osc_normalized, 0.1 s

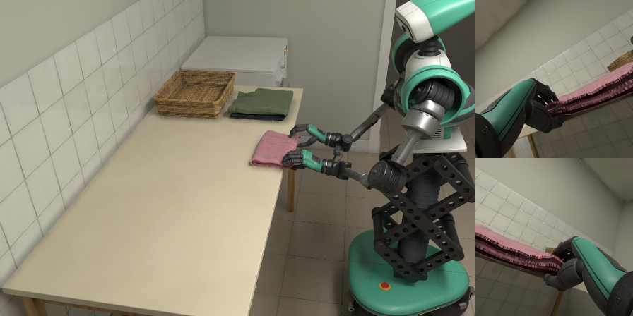R 508 -125 11, 88 5 -47, 47 -16 87, 33, tips 15 22 124, 21 70 125, 4 69 125, -12 69 121, -27 76 110. L 514 68 12, 88 -9 -46, -47 -11 -88, 29, tips 15 -23 125, 21 -67 126, 4 -67 126, -13 -68 122, -28 -76 110. Base. Camera 353 1731 1046, 19 -84 -52, -98 -19 -4

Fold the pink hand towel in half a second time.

[0.000, 0.000, 0.000, 0.000, 0.000, 0.000, 0.48, 0.000, 0.000, 0.000, 0.000, -0.008, 0.000, 0.000, -0.009, 0.001, 0.000, -0.011, 0.000, 0.000, 0.000, 0.000, 0.000, 0.000, 0.000, 0.000, 0.000, 0.000, 0.61, 0.000, -0.010, -0.006, 0.000, 0.015, -0.005, 0.000, 0.017, -0.005, 0.000, 0.013, 0.000, 0.000, 0.006, 0.000, 0.000, 0.000, 0.000]
